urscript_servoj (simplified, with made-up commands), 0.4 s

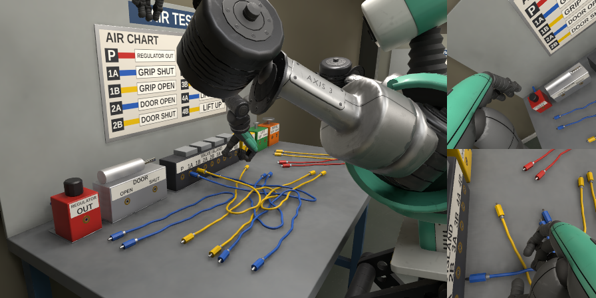R joints 117 27 -114 88 -95 93 6, 591 -161 78, 48 8 -87, -43 -85 -31, 20, tips 17 22 106, 17 71 107, 6 44 74, -10 40 65, -21 39 59. L joints 133 45 -61 85 84 -115 37, 470 239 487, 0 0 -100, -100 0 0, 96, tips 15 12 123, 21 -106 124, 4 -106 125, -13 -107 122, -28 -104 102. Torso joints 195. Base. Camera 39 727 404, 54 -80 -27, -83 -56 0
right: servoj([2.0418, 0.4664, -1.9871, 1.5307, -1.6586, 1.6243, 0.1004])
right: rq_move(202)
right: set_thumb([0.017, 0.022, 0.106])
right: set_index([0.017, 0.071, 0.107])
right: set_middle([0.006, 0.044, 0.074])
right: set_ring([-0.010, 0.040, 0.065])
right: set_little([-0.021, 0.039, 0.059])
left: servoj([2.3179, 0.7921, -1.0614, 1.4822, 1.4644, -2.0139, 0.6504])
left: rq_move(0)
left: set_thumb([0.015, 0.012, 0.123])
left: set_index([0.021, -0.106, 0.124])
left: set_middle([0.004, -0.106, 0.125])
left: set_ring([-0.013, -0.107, 0.122])
left: set_little([-0.028, -0.104, 0.102])
set_torso([0.195])
set_base([0.000, 0.000, 0.0000])

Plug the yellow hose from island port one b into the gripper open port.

right: servoj([1.9860, 0.3489, -2.0312, 1.2556, -1.5697, 1.8213, 0.1203])
right: set_thumb([0.017, 0.023, 0.106])
right: set_index([0.017, 0.072, 0.107])
right: set_ring([-0.010, 0.040, 0.066])
set_base([0.000, 0.000, -0.0001])
